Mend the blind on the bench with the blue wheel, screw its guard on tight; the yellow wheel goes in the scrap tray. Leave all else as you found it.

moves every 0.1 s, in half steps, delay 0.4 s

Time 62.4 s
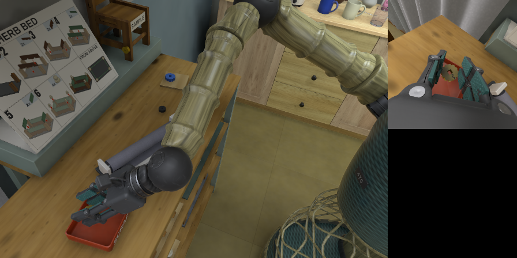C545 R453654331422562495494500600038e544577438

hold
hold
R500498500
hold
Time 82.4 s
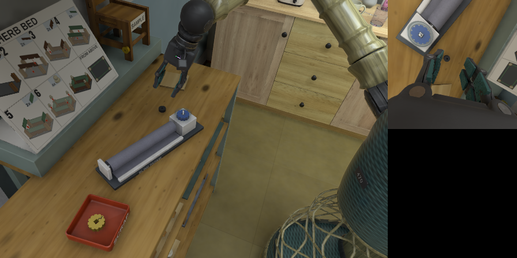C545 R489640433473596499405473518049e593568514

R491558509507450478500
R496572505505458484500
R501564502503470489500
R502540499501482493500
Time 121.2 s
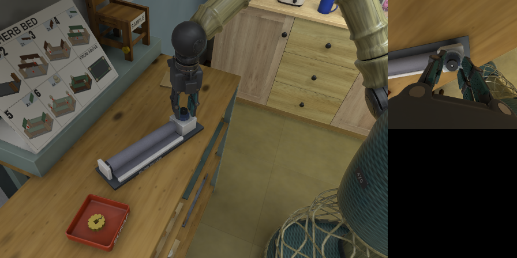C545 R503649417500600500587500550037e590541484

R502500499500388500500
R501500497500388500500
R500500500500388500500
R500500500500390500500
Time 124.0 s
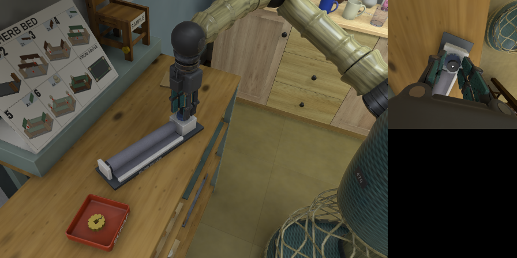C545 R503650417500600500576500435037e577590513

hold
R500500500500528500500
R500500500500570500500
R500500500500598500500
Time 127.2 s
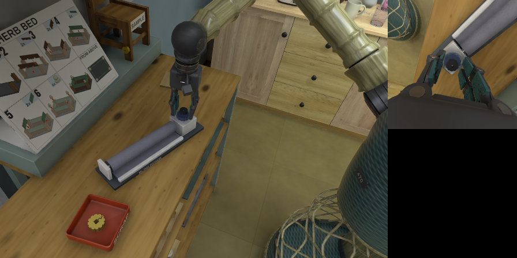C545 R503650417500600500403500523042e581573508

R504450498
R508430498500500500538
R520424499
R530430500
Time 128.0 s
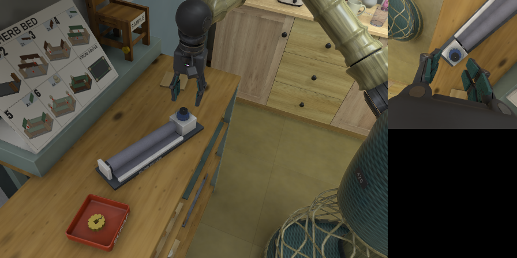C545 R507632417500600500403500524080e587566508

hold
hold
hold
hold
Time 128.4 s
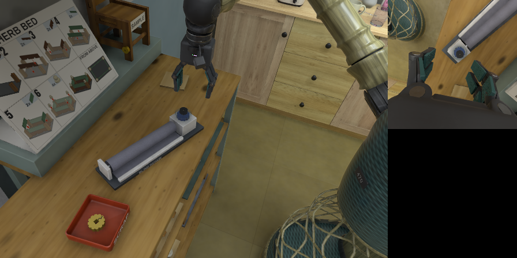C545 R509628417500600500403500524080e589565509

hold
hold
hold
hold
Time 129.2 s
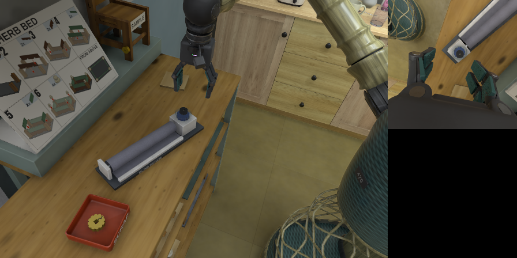C545 R509629417500600500403500524080e589565509

done
